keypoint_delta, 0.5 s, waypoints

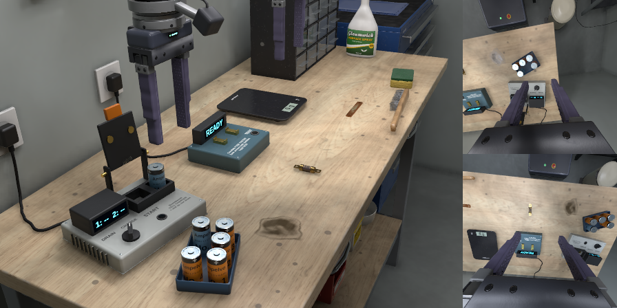R 101 296 977, 0 100 0, -49 0 -87, 80. L -93 296 633, 0 100 -1, -55 0 -84, 48. Camera 597, -2 47 88, 100 3 0

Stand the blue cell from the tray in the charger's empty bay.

R500500500500500500500500500 L523500612496501503506500496
